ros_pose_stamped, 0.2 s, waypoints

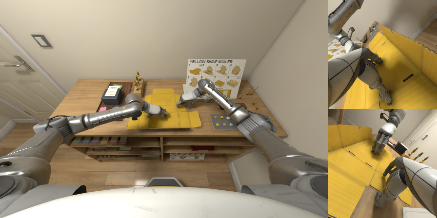R 653 -148 12, -1 14 -99, -3 99 14, 34, tips 14 16 125, 16 86 127, 7 47 81, -11 44 71. L 563 50 15, 21 -7 -97, 1 100 -7, 104, tips 8 14 131, 25 -108 136, 7 -113 135, -11 -113 131. Base. Head 0 52. Camera 129 -1 667, 61 0 -79, 0 -100 0
right_pose: {position: {x: 0.6528, y: -0.1480, z: 0.0121}, orientation: {x: 0.014, y: -0.997, z: -0.070, w: 0.005}}
right_gripper: {position: 0.0344}
right_thumb: {thumb_x: 0.0137, thumb_y: 0.0159, thumb_z: 0.1255}
right_index: {index_x: 0.0164, index_y: 0.0859, index_z: 0.1266}
right_middle: {middle_x: 0.0069, middle_y: 0.0472, middle_z: 0.0806}
right_ring: {ring_x: -0.0107, ring_y: 0.0435, ring_z: 0.0714}
left_pose: {position: {x: 0.5628, y: 0.0495, z: 0.0145}, orientation: {x: 0.004, y: 0.994, z: -0.034, w: 0.107}}
left_gripper: {position: 0.1037}
left_thumb: {thumb_x: 0.0083, thumb_y: 0.0144, thumb_z: 0.1307}
left_index: {index_x: 0.0246, index_y: -0.1078, index_z: 0.1361}
left_middle: {middle_x: 0.0066, middle_y: -0.1127, middle_z: 0.1354}
left_ring: {ring_x: -0.0113, ring_y: -0.1132, ring_z: 0.1313}
base: {forward: 0.0000, left: 0.0000, turn_left: 0.000}
head: {pan: 0.000, tilt: 0.907}

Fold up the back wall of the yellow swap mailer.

right_pose: {position: {x: 0.6536, y: -0.1474, z: 0.0115}, orientation: {x: 0.014, y: -0.998, z: -0.069, w: 0.003}}
right_gripper: {position: 0.0346}
right_thumb: {thumb_x: 0.0141, thumb_y: 0.0162, thumb_z: 0.1255}
right_index: {index_x: 0.0164, index_y: 0.0860, index_z: 0.1266}
right_middle: {middle_x: 0.0069, middle_y: 0.0472, middle_z: 0.0807}
right_ring: {ring_x: -0.0107, ring_y: 0.0435, ring_z: 0.0719}
left_pose: {position: {x: 0.5626, y: 0.0528, z: 0.0047}, orientation: {x: 0.005, y: 0.994, z: -0.022, w: 0.105}}
left_gripper: {position: 0.0934}
left_thumb: {thumb_x: 0.0078, thumb_y: 0.0145, thumb_z: 0.1306}
left_index: {index_x: 0.0259, index_y: -0.0974, index_z: 0.1380}
left_middle: {middle_x: 0.0066, middle_y: -0.1120, middle_z: 0.1352}
base: {forward: 0.0000, left: 0.0001, turn_left: 0.000}
